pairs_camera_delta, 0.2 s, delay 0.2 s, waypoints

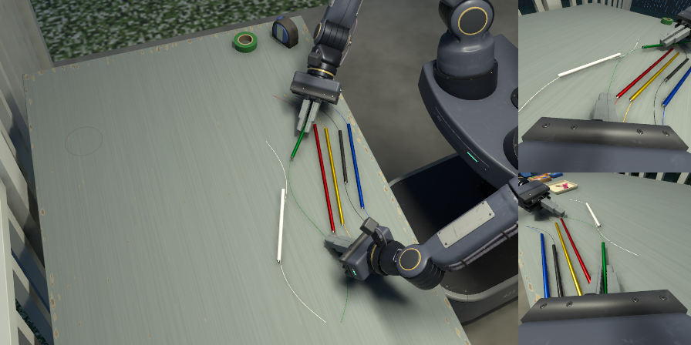R 106 -106 1536, -29 96 -2, -93 -28 22, 8. L 153 143 1363, -63 -13 77, 66 -61 44, 0. Camera 1196, -2 -60 -80

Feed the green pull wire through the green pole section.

R: position x=-22 y=+44 z=-37 rotation rx=+1.4 ry=-7.1 rz=-10.5 grip=-2 | L: position x=+0 y=+1 z=+2 rotation rx=+0.0 ry=+0.2 rz=-0.1 grip=+3
